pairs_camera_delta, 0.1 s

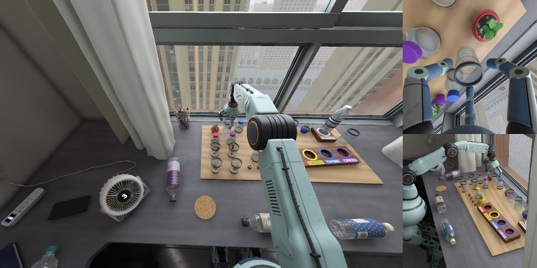R 174 -80 862, 0 56 83, -8 -83 56, 71, tips 0 -44 147, 37 22 147, -38 22 147. Base. Camera 691, 0 -67 -74

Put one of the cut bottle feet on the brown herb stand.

position x=+0 y=+7 z=+8 rotation rx=+0.1 ry=+0.0 rz=+0.0 grip=+1 thumb thumb_x=+0 thumb_y=+0 thumb_z=+0 index index_x=+1 index_y=+1 index_z=+0 middle middle_x=+0 middle_y=+0 middle_z=+0
